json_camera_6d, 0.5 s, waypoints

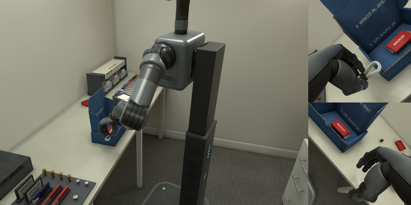R -71 16 1608, 18 90 40, -98 17 8, 57, tips 17 10 124, 27 83 125, 6 83 125, -16 83 121. L -252 174 1320, -2 89 45, 92 19 -33, 18, tips 17 -26 124, 25 -61 125, 6 -60 124, -14 -60 121. Base. Camera 865, 2 -90 -45
{"right": {"position": [-0.071, 0.016, 1.608], "rotation": [-0.005, 0.407, -0.914, -0.983, 0.166, 0.079], "gripper": 0.057, "thumb": [0.017, 0.010, 0.124], "index": [0.027, 0.083, 0.125], "middle": [0.006, 0.083, 0.125], "ring": [-0.016, 0.083, 0.121]}, "left": {"position": [-0.252, 0.174, 1.320], "rotation": [0.381, -0.407, 0.830, 0.924, 0.189, -0.332], "gripper": 0.018, "thumb": [0.017, -0.026, 0.124], "index": [0.025, -0.061, 0.125], "middle": [0.006, -0.060, 0.124], "ring": [-0.014, -0.060, 0.121]}, "base": [0.000, 0.000, 0.000]}

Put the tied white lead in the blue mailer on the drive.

{"right": {"position": [-0.071, 0.016, 1.609], "rotation": [-0.005, 0.406, -0.914, -0.983, 0.166, 0.079], "gripper": 0.057, "thumb": [0.017, 0.009, 0.124], "index": [0.027, 0.083, 0.125], "middle": [0.006, 0.083, 0.125], "ring": [-0.016, 0.083, 0.121]}, "left": {"position": [-0.232, 0.130, 1.420], "rotation": [0.290, -0.429, 0.855, 0.957, 0.143, -0.253], "gripper": 0.003, "thumb": [0.019, -0.048, 0.117], "index": [0.024, -0.050, 0.121], "middle": [0.006, -0.055, 0.122], "ring": [-0.014, -0.056, 0.121]}, "base": [0.000, 0.000, 0.000]}
